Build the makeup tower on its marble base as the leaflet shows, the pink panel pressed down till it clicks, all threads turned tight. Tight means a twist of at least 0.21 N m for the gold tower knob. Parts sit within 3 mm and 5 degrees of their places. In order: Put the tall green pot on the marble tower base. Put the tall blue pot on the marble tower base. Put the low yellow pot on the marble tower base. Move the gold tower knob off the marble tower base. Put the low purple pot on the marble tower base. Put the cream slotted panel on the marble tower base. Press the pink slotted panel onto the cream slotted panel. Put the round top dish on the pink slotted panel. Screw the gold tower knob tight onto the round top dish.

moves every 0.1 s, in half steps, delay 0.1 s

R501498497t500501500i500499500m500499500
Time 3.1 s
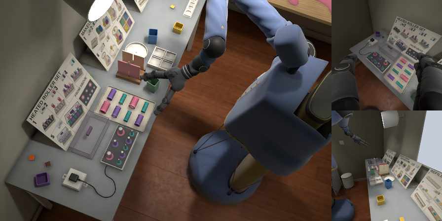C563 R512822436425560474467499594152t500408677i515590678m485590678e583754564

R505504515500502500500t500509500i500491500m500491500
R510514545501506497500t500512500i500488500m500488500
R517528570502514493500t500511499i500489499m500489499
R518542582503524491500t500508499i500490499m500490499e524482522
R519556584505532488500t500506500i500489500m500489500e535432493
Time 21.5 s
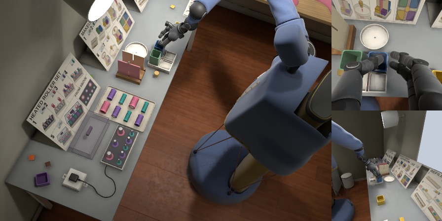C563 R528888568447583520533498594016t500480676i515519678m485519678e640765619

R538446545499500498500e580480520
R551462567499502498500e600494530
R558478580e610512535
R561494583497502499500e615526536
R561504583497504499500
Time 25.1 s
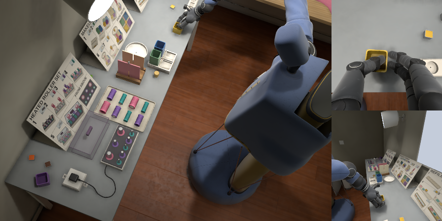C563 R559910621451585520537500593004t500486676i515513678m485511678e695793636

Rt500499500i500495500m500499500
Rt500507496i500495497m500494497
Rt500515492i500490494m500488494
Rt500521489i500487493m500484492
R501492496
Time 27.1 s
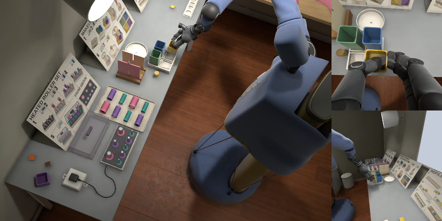C563 R547890563451585520535498594000t500489675i515509677m485508678e646768622

R466516408e388494440
R475524437503500501500e417510458
R486526464
R497518484
hold
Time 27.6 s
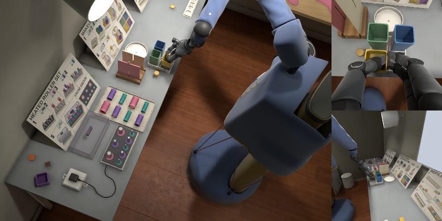C563 R539895544452585522535496594000t500489675i515509677m485508678e620767609

hold
hold
R497506503501500497500
R494516508503498495500
R496518506
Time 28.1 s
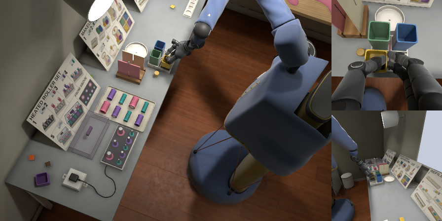C563 R539896544452585522535496594000t500489675i515509677m485508678e619768609

R498514501
R501514497
R501514497
R501514497
R501514497
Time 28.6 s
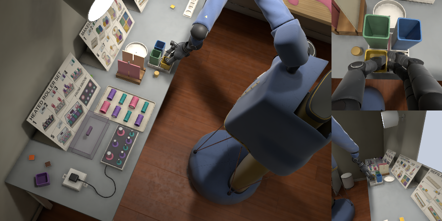C563 R539902545453586522534495594000t500489675i515509677m485508678e618772610

R501508497
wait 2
Rt500514494i500490496m500488495
R499496498t500505498i500497499m500496498
Rt500499500i500501500m500501500
R501494497t500498500i500502500m500502500
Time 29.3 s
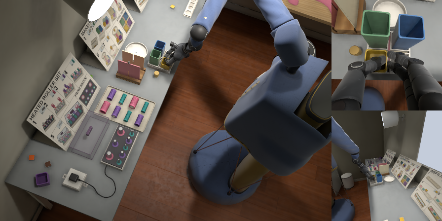C563 R539903545453585522534495594000t500488676i515510678m485509678e617774610

R501494497t500497500i500503500m500503500
R501490497t500496500i500504500m500504500
R499480496t500488500i500512500m500514500
R499468496t500480500i500520500m500520500e512474498
R499454496499504498500t500481500i500521500m500521500
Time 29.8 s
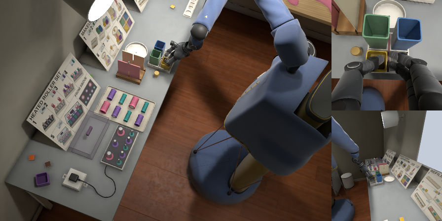C563 R539901545453585522534495594018t500478676i515518678m485519678e618772610

R499444496499510496500
R499444496498520494500
R497450497498530492500
R496458493495534491500
R496460493494536489500
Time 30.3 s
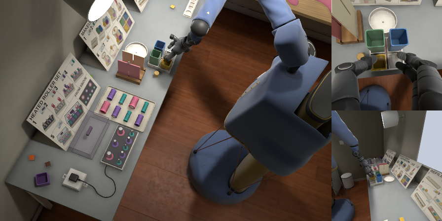C563 R538888545461588527549496587051t500463676i515536678m485536678e617759604

R496462493494536489500e479452456
R493462492493536492500e481432443
R492460490493536492500e488438449
R492460490493536492500e491448454
R492468488492534494500e492454456
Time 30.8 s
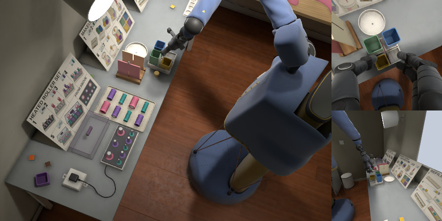C563 R537878543477592531575496566051t500463676i515536678m485536678e612745591

R489472487492530496500e491468467
R489476487494526496500e489488480
R489484487494522496500
R489488485495518497500
R490492482495518497500
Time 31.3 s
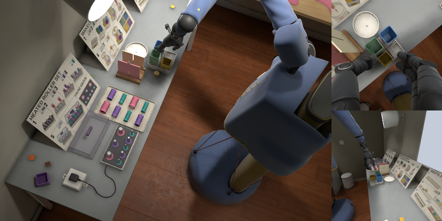C563 R535872540489595529589497546051t500463676i515536678m485536678e610737583

R489498480495520497500
R487502481495520497500
R486508482493524498500
R485512480491528499500e477520495
R484518478491532499500e478502478
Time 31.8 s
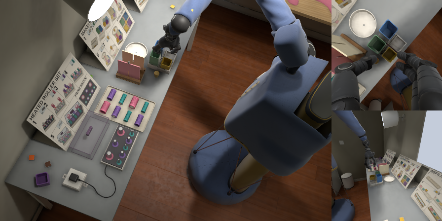C563 R532873536496597525596497527051t500463676i515536678m485536678e605741581

R486522475492534501500e479502480
R484524476490536501500e480522498
R486524482490536501500
R488528483488536502500
R488528483489536504500
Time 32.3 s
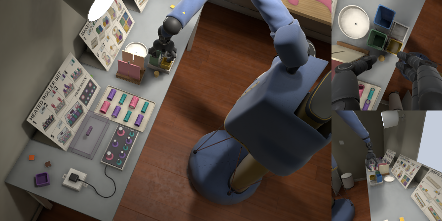C563 R528880530503599516600498494051t500463676i515536678m485536678e599744578

R488528483490536503500
R490526482490534503500
R490528482491534505500
R491528486491534505500
R493528485491532505500
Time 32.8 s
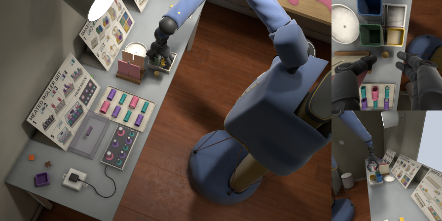C563 R524888526503600506593500462051t500463676i515536678m485536678e597756585

R494528487493528504500e501538523
R494532487495522504500e494536513
R494534487497514503500e493534511
R497522490497508503500
hold
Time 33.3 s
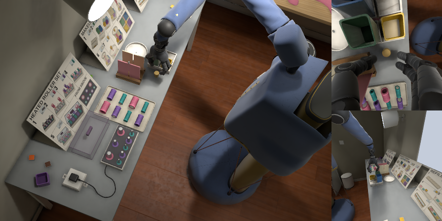C563 R523897523501600500583500444051t500463676i515536678m485536678e596766589

hold
hold
hold
R500518500
R501536504
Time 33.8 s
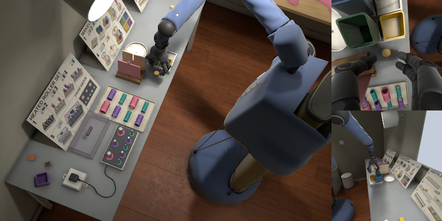C563 R522898523500600500582500443051t500463676i515536678m485536678e596767590

R503546503
R503544501
R501540497
R501530497
R501516497
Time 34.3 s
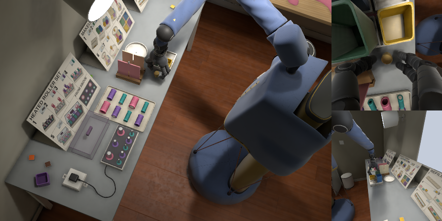C563 R523910524500600500582500443051t500463676i515536678m485536678e594775591

R501504497
hold
hold
Rt500503500i500496500m500496500
Rt500504500m500495500
Ri500496500m500495500
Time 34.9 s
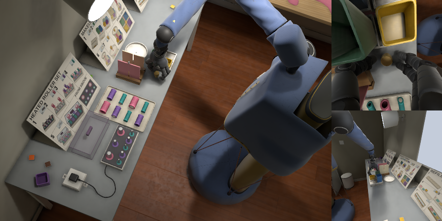C563 R523911524500600500582500443050t500463676i515536678m485536678e593777591

Rt500504500i500496500m500495500
Rt500504500i500496500m500495500
Ri500496500m500495500
Rt500504500i500496500m500495500
Ri500496500m500495500
